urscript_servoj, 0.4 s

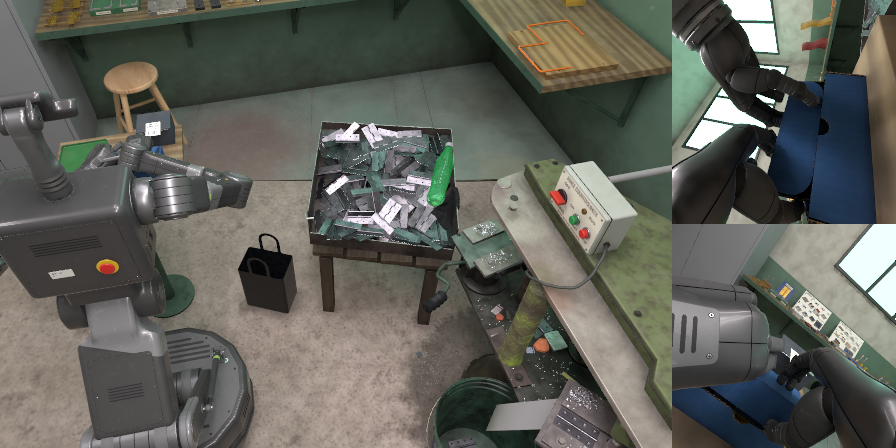R joints 47 25 -61 116 0 -84 62, 511 -47 903, 38 3 -92, 92 7 38, 44, tips 15 17 124, 24 76 125, 6 76 125, -10 40 66, -21 39 59. L joints 26 28 -48 112 -18 -32 9, 535 41 903, 87 1 -49, -30 79 -53, 52, tips 15 -13 124, 24 -80 125, 6 -80 125, -10 -40 66, -22 -39 59. Torso joints 279. Base. Camera -900 -457 2017, 66 -11 -74, -19 -98 -2
servoj([0.8233, 0.4343, -1.0605, 2.0247, -0.0018, -1.4639, 1.0761]) # right
rq_move(138) # right
set_thumb([0.015, 0.017, 0.124]) # right
set_index([0.024, 0.076, 0.125]) # right
set_middle([0.006, 0.076, 0.125]) # right
set_ring([-0.010, 0.040, 0.066]) # right
set_little([-0.021, 0.039, 0.059]) # right
servoj([0.4611, 0.4877, -0.8311, 1.9537, -0.3143, -0.5534, 0.1537]) # left
rq_move(118) # left
set_thumb([0.015, -0.013, 0.124]) # left
set_index([0.024, -0.080, 0.125]) # left
set_middle([0.006, -0.080, 0.125]) # left
set_ring([-0.010, -0.040, 0.066]) # left
set_little([-0.022, -0.039, 0.059]) # left
set_torso([0.279])
set_base([0.000, 0.000, 0.0000])

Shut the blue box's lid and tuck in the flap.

servoj([0.8228, 0.4321, -1.0615, 2.0189, 0.0025, -1.4653, 1.0732]) # right
rq_move(147) # right
set_thumb([0.015, 0.019, 0.124]) # right
set_index([0.023, 0.075, 0.125]) # right
set_ring([-0.010, 0.040, 0.067]) # right
servoj([0.4594, 0.4877, -0.8306, 1.9474, -0.3111, -0.5540, 0.1568]) # left
rq_move(97) # left
set_thumb([0.021, -0.005, 0.123]) # left
set_ring([-0.010, -0.040, 0.065]) # left
set_little([-0.021, -0.039, 0.059]) # left
set_base([0.000, 0.000, -0.0001])
